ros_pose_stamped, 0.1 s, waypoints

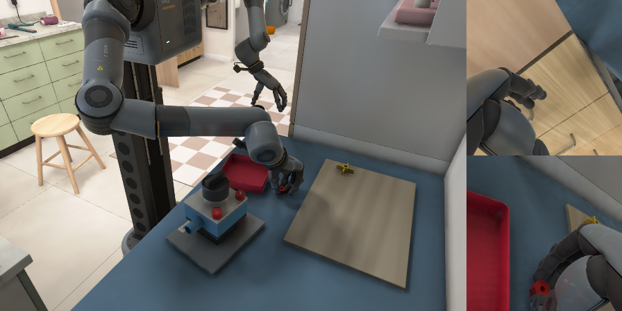R 552 -189 16, 0 0 -100, 39 92 0, 13, tips 16 32 123, 25 61 125, 6 60 124, -13 53 121. L 345 235 47, 1 0 -100, -100 0 -1, 96, tips 17 13 122, 29 -106 123, 6 -107 125, -18 -107 121. Camera 727 -861 580, -36 75 -56, 90 44 1
right_pose: {position: {x: 0.5517, y: -0.1894, z: 0.0164}, orientation: {x: 0.199, y: 0.980, z: 0.002, w: 0.001}}
right_gripper: {position: 0.0125}
right_thumb: {thumb_x: 0.0164, thumb_y: 0.0318, thumb_z: 0.1230}
right_index: {index_x: 0.0248, index_y: 0.0614, index_z: 0.1248}
right_middle: {middle_x: 0.0056, middle_y: 0.0603, middle_z: 0.1244}
right_ring: {ring_x: -0.0131, ring_y: 0.0534, ring_z: 0.1207}
left_pose: {position: {x: 0.3449, y: 0.2350, z: 0.0469}, orientation: {x: -0.707, y: 0.707, z: -0.002, w: 0.002}}
left_gripper: {position: 0.0960}
left_thumb: {thumb_x: 0.0169, thumb_y: 0.0126, thumb_z: 0.1220}
left_index: {index_x: 0.0291, index_y: -0.1060, index_z: 0.1235}
left_middle: {middle_x: 0.0056, middle_y: -0.1069, middle_z: 0.1246}
left_ring: {ring_x: -0.0180, ring_y: -0.1070, ring_z: 0.1210}

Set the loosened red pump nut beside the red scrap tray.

right_pose: {position: {x: 0.5515, y: -0.1899, z: 0.0151}, orientation: {x: 0.197, y: 0.980, z: 0.003, w: -0.001}}
right_gripper: {position: 0.0075}
right_thumb: {thumb_x: 0.0169, thumb_y: 0.0333, thumb_z: 0.1225}
right_index: {index_x: 0.0248, index_y: 0.0604, index_z: 0.1243}
right_middle: {middle_x: 0.0056, middle_y: 0.0603, middle_z: 0.1239}
right_ring: {ring_x: -0.0132, ring_y: 0.0533, ring_z: 0.1208}
left_pose: {position: {x: 0.3449, y: 0.2351, z: 0.0467}, orientation: {x: -0.706, y: 0.708, z: -0.002, w: 0.002}}
